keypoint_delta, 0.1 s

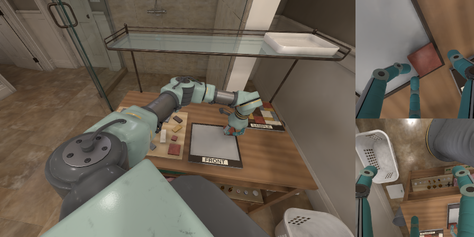R 429 387 -43, 0 100 0, -68 0 73, 142, tips 0 -82 147, 71 41 147, -71 41 147. L 289 571 455, 2 99 15, 13 -15 98, 56, tips 0 73 146, 15 -8 146, -15 -9 147. Base. Head 47 46. Camera 622, 0 72 70, 100 0 0

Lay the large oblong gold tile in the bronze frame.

R500500500 L456489509496502493501499501t500500500i500500501m500500500 B500500500
